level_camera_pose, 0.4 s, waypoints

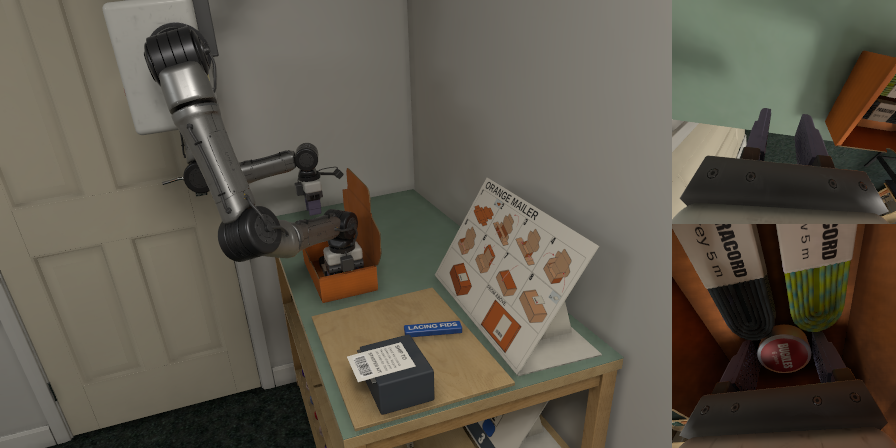R -46 705 1174, 0 100 0, 97 0 26, 64. L -135 603 1469, 0 100 0, 26 0 -97, 32. Base. Camera 727, -4 41 91, 99 10 0
R489676543500600500597500526064 L466651617500600500526500403032 B500500500

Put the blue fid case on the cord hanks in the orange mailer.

R489657540500600500597500523058
